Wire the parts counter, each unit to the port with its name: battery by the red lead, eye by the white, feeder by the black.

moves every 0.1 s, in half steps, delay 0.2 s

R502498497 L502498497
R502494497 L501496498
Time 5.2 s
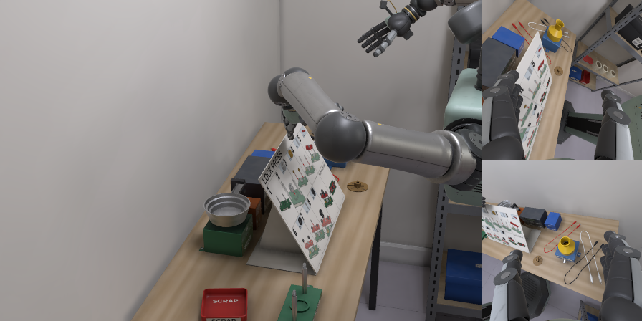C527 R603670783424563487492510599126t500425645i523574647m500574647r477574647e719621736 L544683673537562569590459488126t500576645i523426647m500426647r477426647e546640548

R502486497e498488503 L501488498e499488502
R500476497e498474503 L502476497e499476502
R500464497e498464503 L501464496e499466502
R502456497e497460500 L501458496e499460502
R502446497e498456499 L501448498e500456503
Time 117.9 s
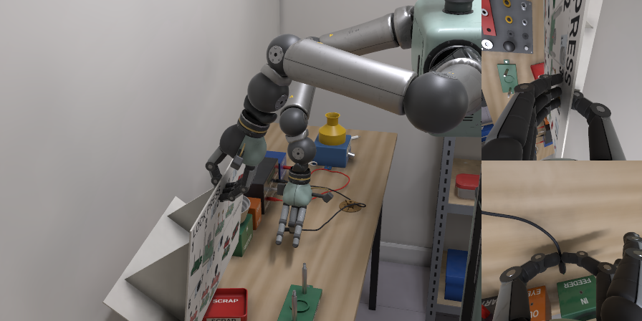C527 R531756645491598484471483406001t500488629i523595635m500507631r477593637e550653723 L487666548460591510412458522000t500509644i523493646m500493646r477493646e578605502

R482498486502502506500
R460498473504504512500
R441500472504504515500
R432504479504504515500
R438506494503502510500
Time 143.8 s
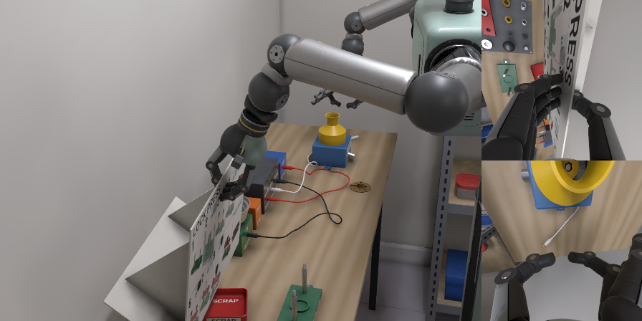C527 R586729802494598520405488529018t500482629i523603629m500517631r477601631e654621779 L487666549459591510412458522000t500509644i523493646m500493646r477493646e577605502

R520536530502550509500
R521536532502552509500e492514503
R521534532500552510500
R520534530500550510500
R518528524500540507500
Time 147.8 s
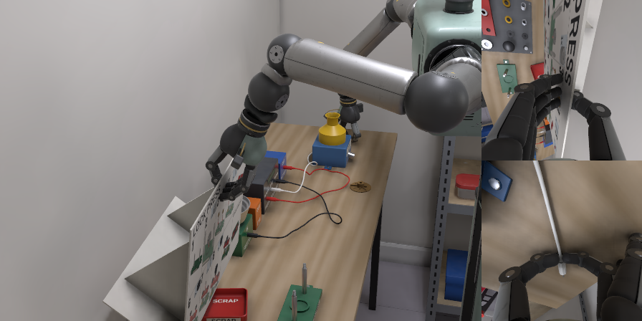C527 R595766815508600505460499591003t500488628i523599632m500508630r477595636e626636782 L487666549459591510412458522000t500509644i523493646m500493646r477493646e578605502

R502480499i500495504m500498499r500497502
R502480499i500499501r500501499
R502480499i500502499
R502480499m500497499r500502499
hold
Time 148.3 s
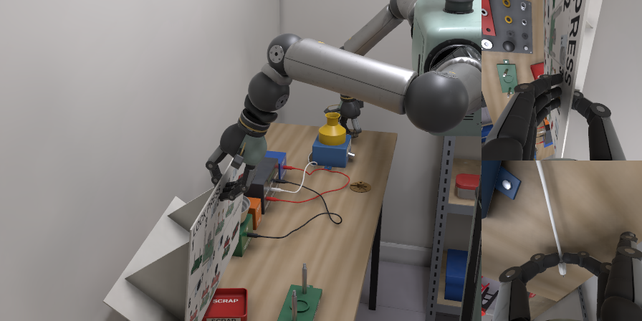C527 R595762815508600504460500591003t500488628i523593638m500508630r477591639e629634782 L487666549459591510412458522000t500509644i523493646m500493646r477493646e578605502

hold
R502498499i500503498r500503498
hold
hold
hold
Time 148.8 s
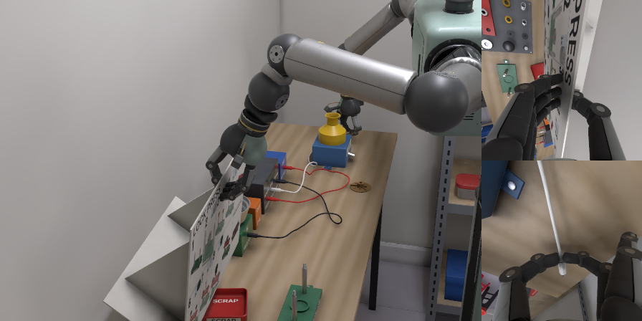C527 R595760815509600504460500591003t500488628i523594636m500508630r477593637e631633782 L487666549459591510412458522000t500509644i523493646m500493646r477493646e578605502

R475480504504494502500t500503499m500494497
R449462508506488505500t500505497i500498502m500491495r500499501
R432450509508484507500i500496503r500497502
R423444510510484507500t500506497i500495504r500496503
R416440511512482509500i500496503
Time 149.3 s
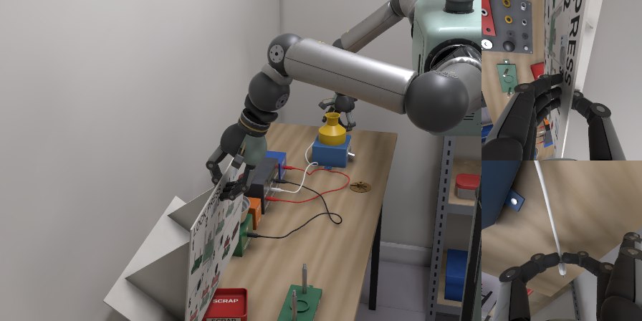C527 R588755817506600508454496589002t500488628i523595636m500507630r477594637e630632782 L487666549459591510412458522000t500509644i523493646m500493646r477493646e578605502

R416440511512482509500r500496502
R417440510512482509500i500498501r500498501
R419438506512480509500m500491495r500498501
R426434491512476509500r500495503
R432430476513472508500i500497502
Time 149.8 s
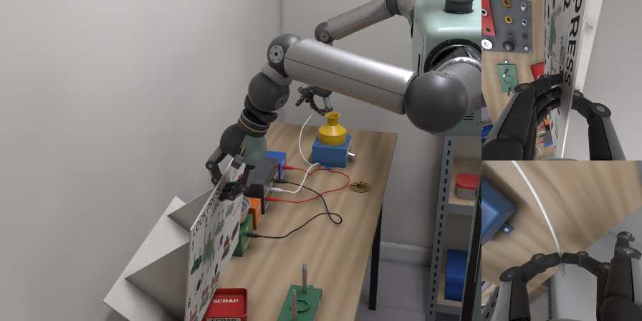C527 R564739820495598518440483578001t500489628i523589640m500507630r477589640e627630783 L487666549459591510412458522000t500509644i523493646m500493646r477493646e578605502

R444428459514470505500i500496502
R454428445512468503500
R460430437512468503500
R465430434512466503500i500497502r500499500
R466430431510466503500i500496502
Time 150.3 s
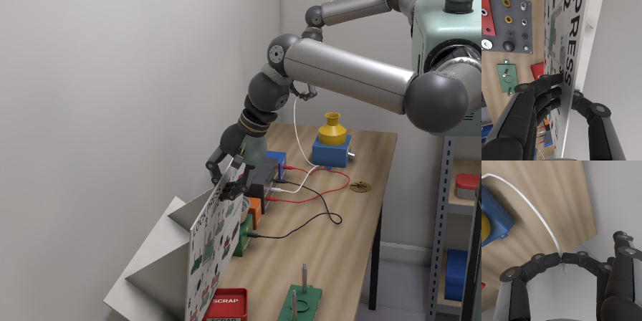C527 R546720810484595526422471556001t500489628i523584642m500507630r477584643e627628783 L487666549459591510412458522000t500509644i523493646m500493646r477493646e578605502

R470434430508466501500t500507497m500489494r500499500
R478436424507464500500t500506497i500498501m500491495r500497501
R488440421505464496500i500498501r500496502
R499448416501466492500m500490494r500496502
R508456417499468488500t500507496i500499500m500488493e474486499 Le498502501
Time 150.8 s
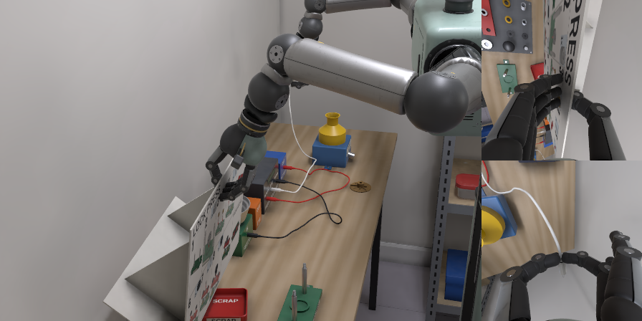C527 R537701790473592527409467524000t500489629i523581644m500507630r477581644e628626783 L487666549459591510412458522000t500509644i523493646m500493646r477493646e578605502

R509470438498476491500t500509495m500486491e479480498 Le500502500
R506480461498486494500t500510494i500499500m500485490e486480498
R507486472498490494500t500509495i500498501m500486491r500499500e488480497
R508488477498492494500t500505497m500491495e488478497
R508488477498492497500t500503499i500501499m500495498r500502499e489478496
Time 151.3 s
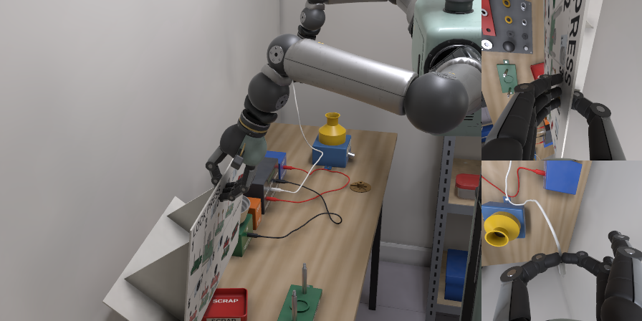C527 R538693773475594521404473503000t500490628i523579645m500507630r477578645e624622783 L487666549459591510412458522000t500509644i523493646m500493646r477493646e578605501

R506486475498492497500i500506497r500507497e490478497
R507484472499490496500i500509496r500509496e488474497
R512476449498480491500i500508496r500508496e481458494
R515464424496472488500i500506497r500506497e473446490
R516460411496468488500i500504498r500504497e465444486
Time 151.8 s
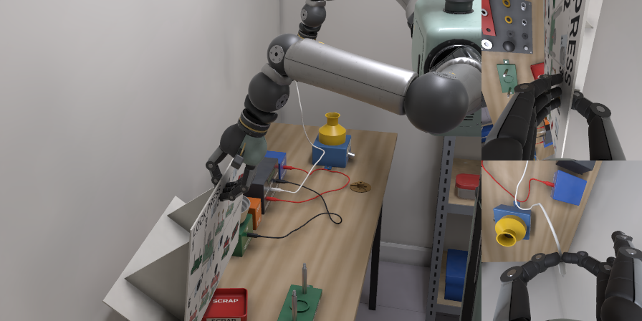C527 R540689766477596517403478494001t500489629i523585642m500507631r477584642e622616782 L487666549459591510412458522000t500509644i523493646m500493646r477493646e578605502

R514466409498466487500i500503498r500503498e458446484
R510476407495466486500i500503497r500503498e452444479
R508486407495466486500i500505496r500503498
R503500408496466488500i500504497r500503498
R498510404496464491500r500503498
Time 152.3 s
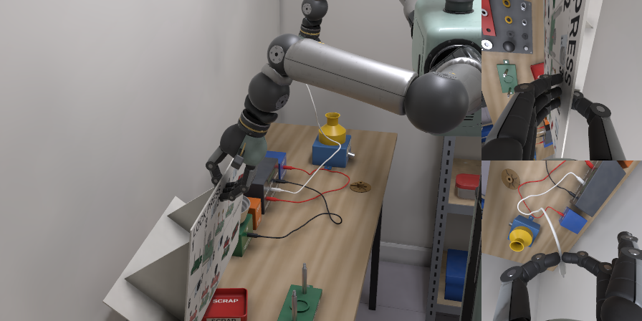C527 R543681741485599508407489464001t500489629i523590639m500507631r477590639e613602778 L487666549459591510412458522000t500509644i523493646m500493646r477493646e578605502

R495518404494464492500i500501499r500503498e428466461
R495522404494464492500i500501499e425466454
R495528406495466494500e422480453
R495536406496466495500e418500454
R496550415496466498500e423518460
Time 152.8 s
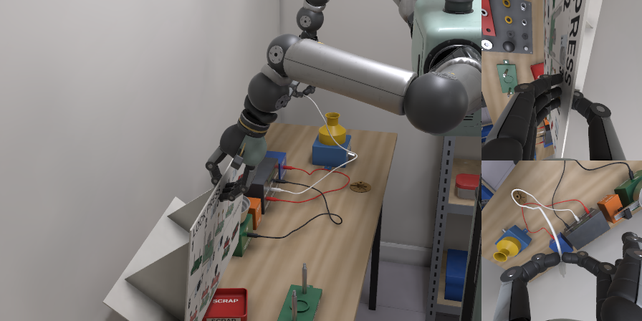C527 R541685714493600501424495435001t500489629i523594636m500507631r477594636e595591768 L487666549459591510412458522000t500509644i523493646m500493646r477493646e578605502

R500562423494466502500i500501500e430526463
R502574433495468506500e436534468
R505582444494472509500e443544470
R506586448494474509500e446552471
R504586449494474509500i500500499e448558471
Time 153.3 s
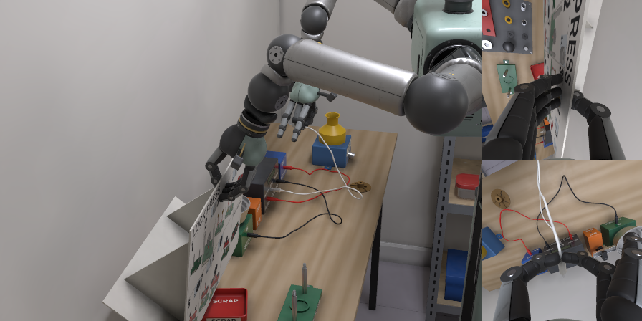C527 R541702691493600496448492415001t500489629i523595635m500507631r477594636e574595756 L487666548459591510412458522000t500509644i523493646m500493646r477493646e578605501

R505590454493476508500e454564472
R503594458495480506500e459572476
R501596464495484504500e467586480
R500598473496488501500
R500598480494494499500e490594490
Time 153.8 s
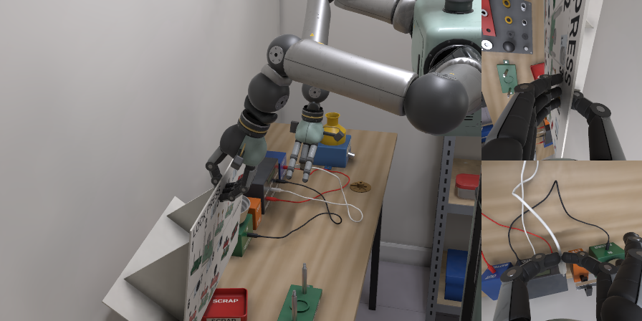C527 R541728677488599489468486406001t500489629i523595635m500507631r477594636e559611748 L487666548459591510412458522000t500509644i523493646m500493646r477493646e578605501

R501596484495498496500e497596490
R499582488e495572484
R498560491497500500500
R502532496497500500500
R503508500i500500501
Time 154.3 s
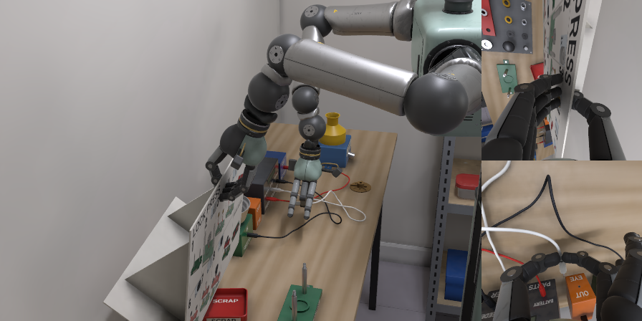C527 R541753672491599485472483406001t500489629i523595634m500507631r477594636e555635743 L487666549459591510412458522000t500509644i523493646m500493646r477493646e578605501

Ri500499501
Ri500497502r500499501
R501498502i500496503r500498501
Ri500497503
Ri500497502
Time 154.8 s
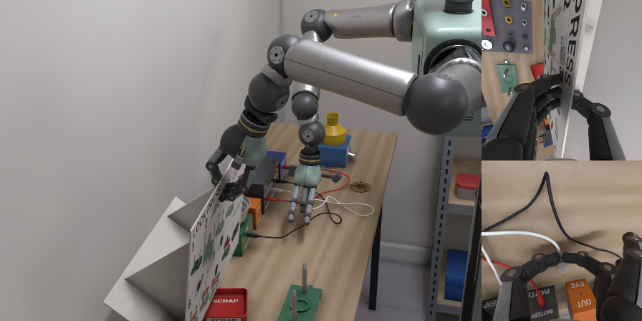C527 R541756672492598484472483406001t500489629i523593636m500507631r477594636e556638742 L487666548459591510412458522000t500509644i523493646m500493646r477493646e578605501

Ri500498501r500498501
Ri500501499
Ri500499500
hold
hold
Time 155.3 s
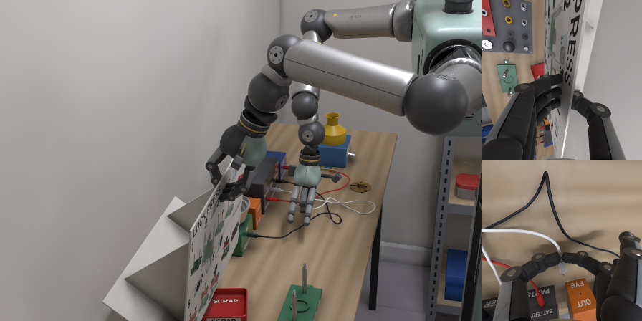C527 R541756672492598484472483406001t500489629i523591638m500507631r477591638e555638742 L487666548459591510412458522000t500509644i523493646m500493646r477493646e578605501

hold
R482498489502502506500
R456498475504506512500
R438500471504508512500
R432504479504508512500
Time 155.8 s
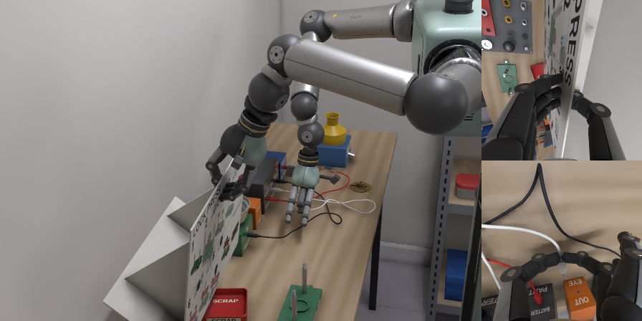C527 R538756670489598485471483406001t500489629i523589639m500507631r477590638e555638741 L487666549459591510412458522000t500509644i523493646m500493646r477493646e578605501

R439506496e486502471
R456506508e493498488
R477502510e499500498
R496500505498500501500
hold
